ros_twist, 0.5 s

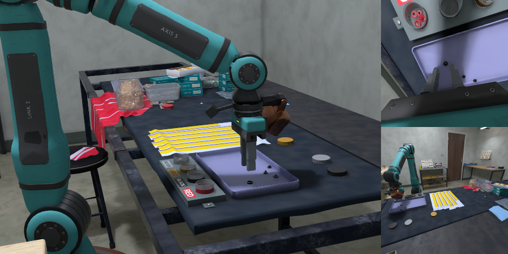R 503 -179 58, -1 0 -100, 14 99 0, 26. Camera -7 -1170 464, 33 90 -27, 93 -36 -5

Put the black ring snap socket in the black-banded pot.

twist: {linear: {x: 0.000, y: 0.001, z: -0.022}, angular: {x: 0.01, y: 0.00, z: 0.04}}
gripper: {position: 0.026}
